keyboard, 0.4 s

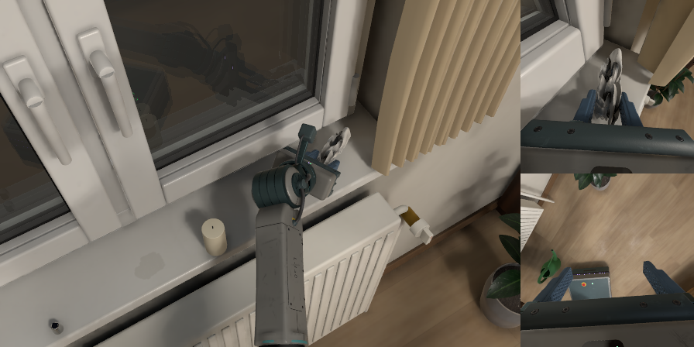R 754 888 320, 0 100 0, 97 0 -25, 110. L 109 879 615, 44 59 68, 84 0 -54, 35. Camera 916, -1 83 56, 100 2 0

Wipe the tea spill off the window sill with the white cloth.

L> d4 f11 w4 e1 x8
